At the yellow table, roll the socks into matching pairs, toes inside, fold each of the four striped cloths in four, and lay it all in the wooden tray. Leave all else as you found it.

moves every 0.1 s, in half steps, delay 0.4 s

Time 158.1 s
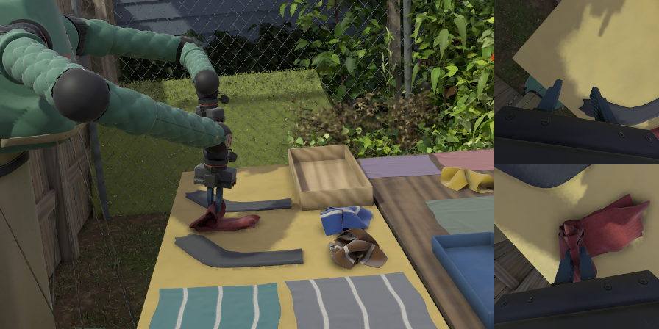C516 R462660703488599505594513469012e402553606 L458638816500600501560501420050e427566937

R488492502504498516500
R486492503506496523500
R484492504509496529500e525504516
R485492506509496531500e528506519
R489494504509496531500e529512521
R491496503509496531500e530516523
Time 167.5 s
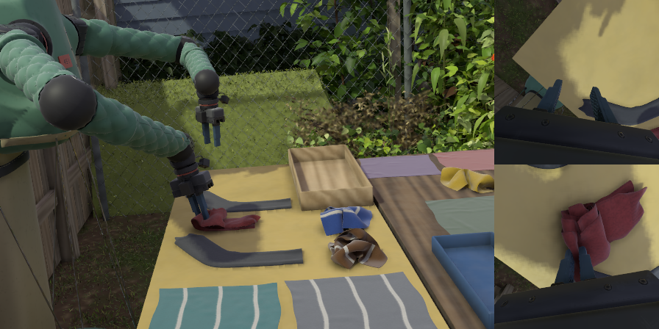C516 R454664702521598492592478467011e396556602 L458638816500600501560501420050e427566937

R513480501508490533500
R513482501508490533500
R515482501508488533500
R517484500508488533500
R520486501508488533500
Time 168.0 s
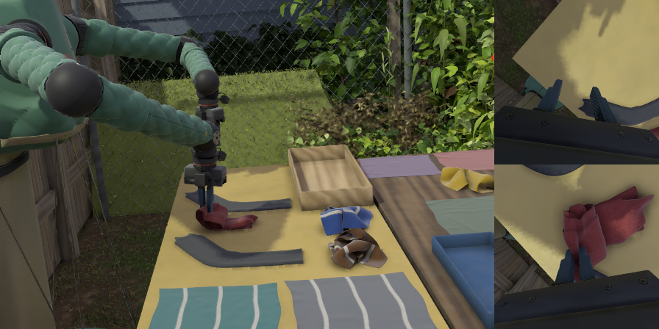C516 R457658702491600502595509472010e399550604 L458638816500600501560501420050e427566937

R520490501508488533500e555506539
R522492501507488531500
R522498501505488532500
R523504500504486533500
R526510501501484532500
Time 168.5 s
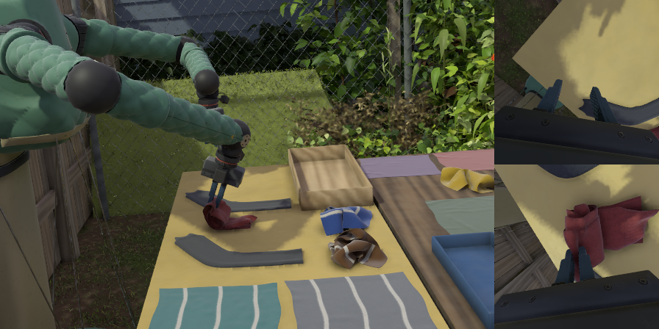C516 R461655702464593506591536482010e408550609 L458638816500600501560501420050e427566937

R529514502500484530500
R528518500502484527500
R525520499502484527500
R525522499499486522500e555530569
R524522502499488515500
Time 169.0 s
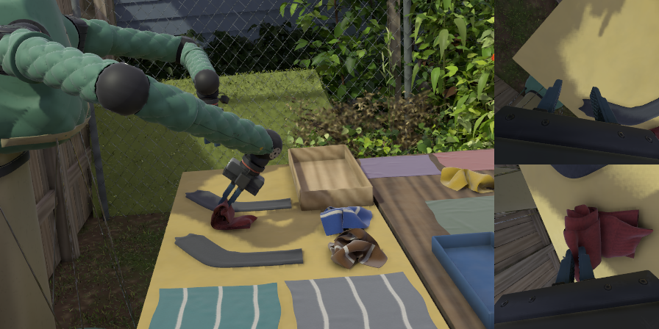C516 R468656702438578504578562494009e421554621 L458638816500600501560501420050e427566937

R519516499499492509500
R511512500500494506500
R504506499
R500502500501498502500
hold
